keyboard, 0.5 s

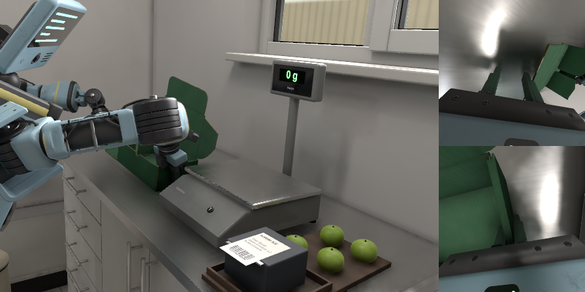R -118 437 1233, 13 93 35, 67 18 -72, 9. L -400 421 1542, 41 80 -44, 55 -61 -58, 44. Base. Camera 464, 1 25 97, 100 -5 0

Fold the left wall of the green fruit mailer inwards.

R> s1 x9 L> d41 r42 s43 k5 l5
